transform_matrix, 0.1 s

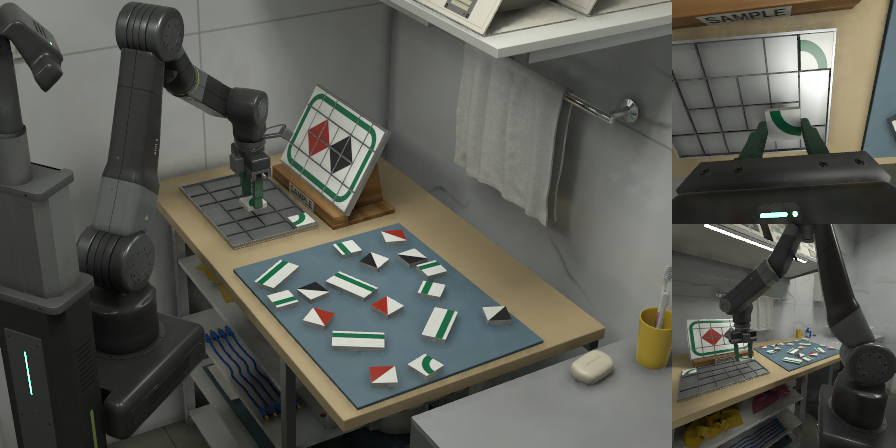R 513 -49 70, 0 -1 -100, -58 -82 1, 47. Base. Camera -1330 -1089 1215, 79 36 -50, 42 -91 2
matrix: 0.817 -0.577 -0.002 0.513 -0.577 -0.817 -0.012 -0.049 0.006 0.011 -1.000 0.070; gripper: 0.047
base: 0.000 0.000 0.000

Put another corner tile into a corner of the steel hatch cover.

matrix: 0.817 -0.576 0.000 0.533 -0.576 -0.817 -0.005 0.004 0.003 0.004 -1.000 0.067; gripper: 0.037
